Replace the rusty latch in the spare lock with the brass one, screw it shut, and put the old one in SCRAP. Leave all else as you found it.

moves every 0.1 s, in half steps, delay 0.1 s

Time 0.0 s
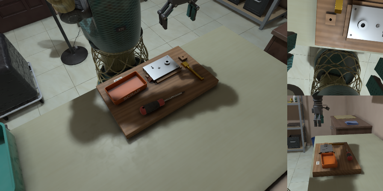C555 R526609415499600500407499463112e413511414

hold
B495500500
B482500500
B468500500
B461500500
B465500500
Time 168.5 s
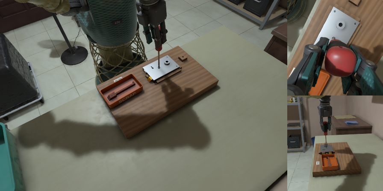C555 R504607388513599508562498422031e377545392

R496504514503604503500e500432559
R499504514503604503500e511428566
R502504514501604501500e522426572
R505504514501606501500e534426580
R508504515501608501500e549426587
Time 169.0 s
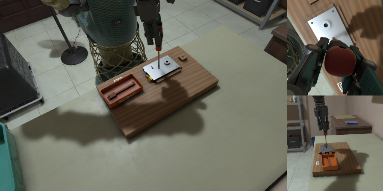C555 R503607391514599495468499405031e378527409

R509504513503610500500e563428594
R512504511501610501500e573434596
R512504508501608501500
R514504504501608501500
R515506502501610501500e596464591
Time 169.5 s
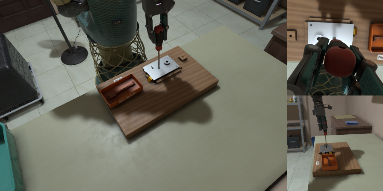C555 R505607393504599486402501480031e394508434

R516506499501610501500e596476583
R513506496501612501500e598486579
R510506493501612501500e594496571
R509506492500610503500e592504563
R508508490500610503500e588510555
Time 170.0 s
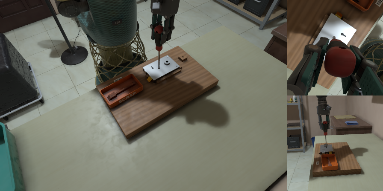C555 R509606392490599492435500576031e419502456

R505508488499608501500e581514548
R503506489499600501500e554512524
R500506492499580501500e527510503
R499506493499552501500
R497506497497522500500
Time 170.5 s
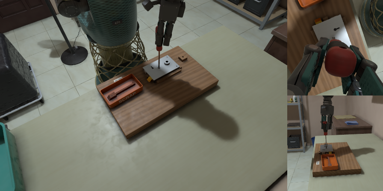C555 R510606389487599504517499599031e435505464

hold
R500506500499500501500
hold
hold
R503498503499492501500
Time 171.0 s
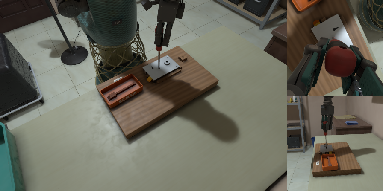C555 R510606389487599504523499597031e436506464

R504488504499486501500
R503478506499474501500
R501472507497460500500e468490491
R498476510500432500500e449486476
R495484512501406499500e435488464
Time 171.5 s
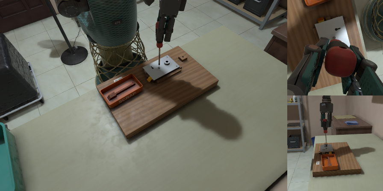C555 R510602390486599499497501600031e433504464

R494490514500394500500e426490457
R492494512500392500500e421496448
R490498509500392500500e417502438
R487500506500390500500e412510429
R486498505500390500500e410520422
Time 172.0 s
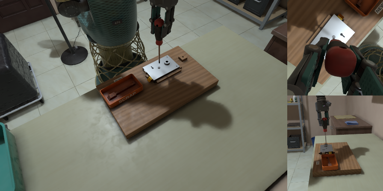C555 R508600393493599488413500549031e412502452

R486498502500390500500e411530416
R485500498501392501500e417540411
R486500494501390501500e420550405
R488500492500390500500e428560406
R489500491500390500500e435566408
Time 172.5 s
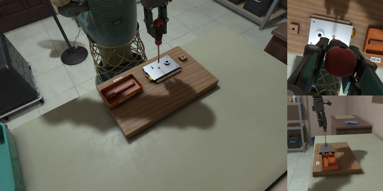C555 R504600393507599488415500448031e388511428

R492500488500394500500e451570413
R495500486500394500500e460574417
R498500486500396500500e475574425
R501500486500396500500e486572431
R505500488500394500500e499570436
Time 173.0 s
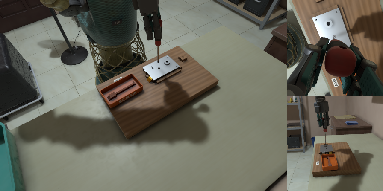C555 R502600390514599500500500400031e376531405

R506500489500394500500e510566442
R509502489499396499500e521560451
R510500491499396499500e529556458
R513500494500396500500e537550464
R513502496500396500500e544544468
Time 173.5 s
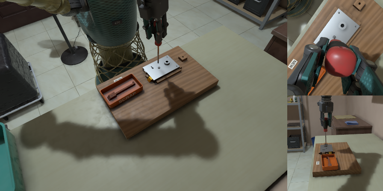C555 R504600386508599512585500447031e379549390

R514502501497394500500e545542473
R515500502499392499500e548538476
R515500505500390500500e548534481
R515500508499390499500e548532484
R512500511499390499500e542530487
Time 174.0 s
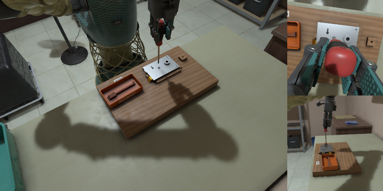C555 R508600387494599513589500547031e392560383

R508500512497390500500e536526489
R506500513499402501500e526508498
R504500510500426500500e512482511
R503498506500454500500
R500498503500480500500
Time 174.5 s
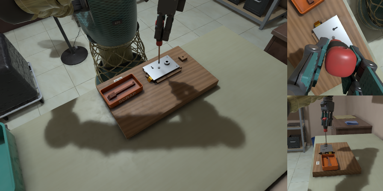C555 R510600389486599503522500598031e399563381

hold
hold
hold
hold
R500514500
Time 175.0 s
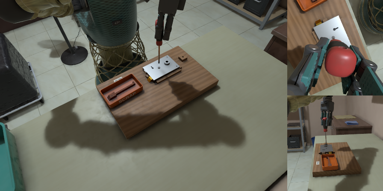C555 R510600389486599503517499598031e400563382

R500526500
R500526500
R501520501
R501516501
R500514500500504500500
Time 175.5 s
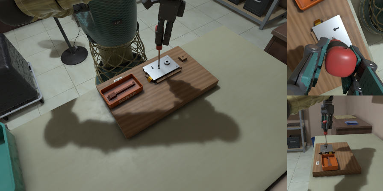C555 R510606389486599503517500598031e399565381

R497508497500524500500e494504497
R497506494500548500500
R496506490500578500500
R492506488499602501500e474476510
R489506491500612503500e467476511
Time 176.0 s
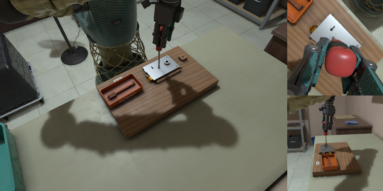C555 R509607388490599509559499581031e397563381

R486506491500612503500e462470515
R486506494500610503500e461464519
R487506498500610503500e461460525
R486506502501610504500e462456529
R487506504501608504500e466452534
